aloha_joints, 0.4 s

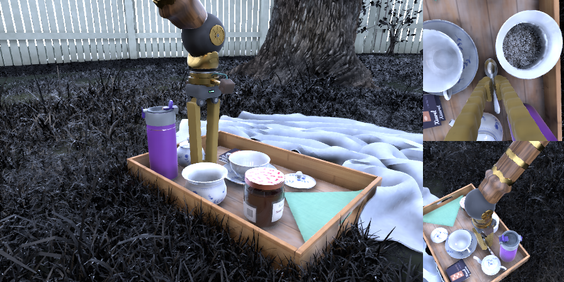R joints 3 105 31 0 46 -93, 1098 -64 38, -2 0 -100, -100 0 2, 4. Camera 650 -560 353, 65 68 -33, 72 -69 -1
[0.058, 1.824, 0.535, -0.005, 0.803, -1.620, 0.03]

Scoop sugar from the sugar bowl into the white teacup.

[0.057, 1.728, 0.668, -0.134, 0.732, -1.659, 0.00]
